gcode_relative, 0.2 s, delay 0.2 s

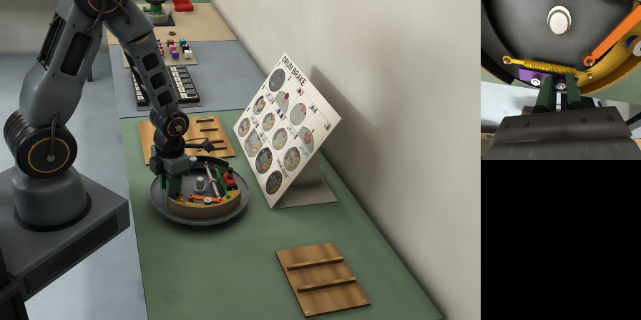R 323 -98 70, 0 0 -100, -29 -96 0, 20. Base. Camera -394 -749 807, 70 44 -56, 57 -82 7

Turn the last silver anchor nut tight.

G91 G1 X0.0 Y0.0 Z0.0 A0.0 B0.0 C24.0 S20.1
